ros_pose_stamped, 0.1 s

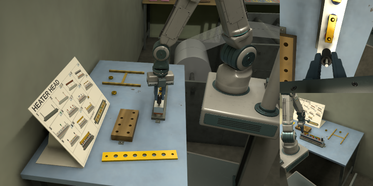R 362 154 115, 0 1 -100, -90 -43 0, 19. Base. Camera 162 1023 702, 27 -80 -54, -95 -32 -1
pose: {position: {x: 0.3617, y: 0.1543, z: 0.1154}, orientation: {x: -0.845, y: 0.536, z: 0.001, w: 0.002}}
gripper: {position: 0.0192}
base: {forward: 0.0000, left: 0.0000, turn_left: 0.000}

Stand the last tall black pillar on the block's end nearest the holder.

pose: {position: {x: 0.3617, y: 0.1545, z: 0.1023}, orientation: {x: -0.845, y: 0.536, z: 0.001, w: 0.003}}
gripper: {position: 0.0000}
